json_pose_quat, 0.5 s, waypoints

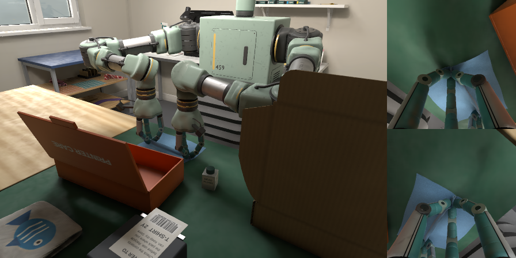R 375 -155 15, -1 1 -100, -100 4 1, 4, tips 0 -10 147, 8 6 146, -8 7 147. L 381 6 15, -1 0 -100, 100 -4 -1, 3, tips 0 8 147, 8 -6 147, -8 -6 147. Camera 949 407 431, -75 -50 -43, -56 83 1
{"right": {"position": [0.375, -0.155, 0.015], "rotation": [0.001, 0.694, -0.720, -0.006], "gripper": 0.004, "thumb": [0.000, -0.010, 0.147], "index": [0.008, 0.006, 0.146], "middle": [-0.008, 0.007, 0.147]}, "left": {"position": [0.381, 0.006, 0.015], "rotation": [0.002, -0.721, -0.693, 0.004], "gripper": 0.003, "thumb": [0.000, 0.008, 0.147], "index": [0.008, -0.006, 0.147], "middle": [-0.008, -0.006, 0.147]}}

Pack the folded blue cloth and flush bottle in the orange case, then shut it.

{"right": {"position": [0.372, -0.155, 0.066], "rotation": [0.005, 0.694, -0.720, -0.009], "gripper": 0.000, "thumb": [0.000, -0.003, 0.144], "index": [0.009, 0.006, 0.147], "middle": [-0.009, 0.006, 0.147]}, "left": {"position": [0.379, 0.006, 0.066], "rotation": [0.005, -0.721, -0.692, 0.006], "gripper": 0.000, "thumb": [0.000, 0.002, 0.144], "index": [0.009, -0.005, 0.147], "middle": [-0.009, -0.005, 0.147]}}
